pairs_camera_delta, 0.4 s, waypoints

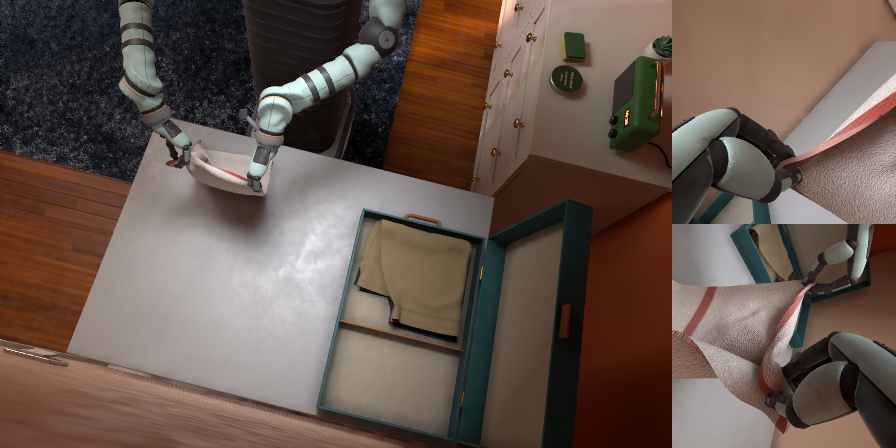R -388 -153 1326, -25 67 70, 87 47 -14, 0, tips 14 38 102, 18 49 106, 4 45 105. L -193 -98 1321, -12 50 85, 25 -82 52, 0, tips 13 -38 103, 18 -47 106, 3 -43 103. Base. Camera 1495, 7 -31 -95

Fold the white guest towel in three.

R: position x=-2 y=+6 z=-2 rotation rx=-4.3 ry=-6.1 rz=-5.2 thumb thumb_x=+2 thumb_y=+23 thumb_z=-13 index index_x=-2 index_y=-21 index_z=-11 middle middle_x=+0 middle_y=-8 middle_z=-5 | L: position x=-2 y=+5 z=-2 rotation rx=-1.8 ry=-0.4 rz=+0.0 thumb thumb_x=+3 thumb_y=-24 thumb_z=-14 index index_x=-2 index_y=+21 index_z=-11 middle middle_x=+1 middle_y=+6 middle_z=-3 | base forward=+0 left=+0 turn_left=+0.0
